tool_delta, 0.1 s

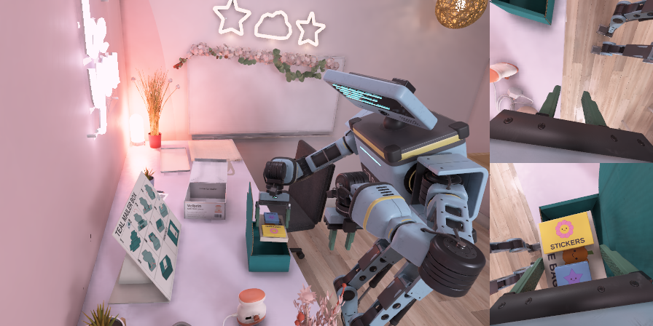R 141 719 1064, -2 92 -39, -100 -5 -6, 103. L 319 614 810, 0 100 0, 100 0 8, 40. Base. Camera 839, 2 40 92, 100 -5 0

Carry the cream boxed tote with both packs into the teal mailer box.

R500506524499501501495 L500500500 B500500500
